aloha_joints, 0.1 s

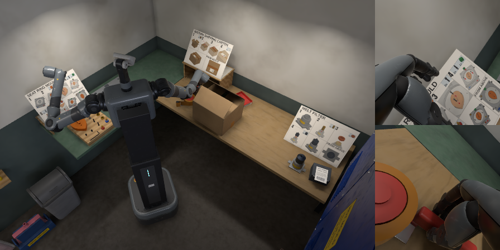R joints 17 40 22 48 66 -75 -82, 486 -580 38, 1 -1 -100, 78 63 0, 16, tips 17 29 123, 25 62 125, 6 62 125, -13 40 60. L joints -3 66 26 125 59 -79 26, 514 447 438, 16 1 -99, -98 -8 -16, 96, tips 17 13 122, 29 -105 124, 6 -107 124, -18 -107 121. Torso joints 836. Base. Camera -1260 22 1694, 63 -19 -75, -31 -95 -2
[-0.060, 1.150, 0.449, 2.176, 1.034, -1.384, 0.447, 1.00, 0.017, 0.013, 0.122, 0.029, -0.105, 0.124, 0.006, -0.107, 0.124, -0.018, -0.107, 0.121, 0.304, 0.702, 0.382, 0.830, 1.144, -1.301, -1.435, 0.17, 0.017, 0.029, 0.123, 0.025, 0.062, 0.125, 0.006, 0.062, 0.125, -0.013, 0.040, 0.060, 0.836, 0.000, 0.000, 0.000]

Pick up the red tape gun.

[-0.062, 1.148, 0.452, 2.177, 1.035, -1.384, 0.446, 1.00, 0.017, 0.013, 0.122, 0.029, -0.106, 0.124, 0.006, -0.107, 0.125, -0.018, -0.107, 0.121, 0.280, 0.698, 0.389, 0.883, 1.141, -1.315, -1.407, 0.01, 0.020, 0.058, 0.112, 0.024, 0.045, 0.119, 0.006, 0.049, 0.118, -0.013, 0.040, 0.059, 0.836, 0.000, 0.000, 0.000]
